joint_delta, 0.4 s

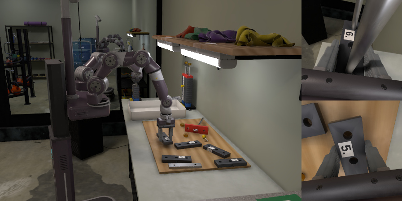R joints 27 31 42 84 -1 23 -108, 401 -360 49, -1 0 -100, -99 15 1, 50. L joints 25 54 27 40 102 -42 104, 602 605 218, 23 83 -51, 96 -27 -2, 50. Torso joints 790. Base. Camera -273 -1617 662, 40 88 -26, 91 -42 0

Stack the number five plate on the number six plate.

R500462487521505531495490 L498541513472468506542490 B500500500
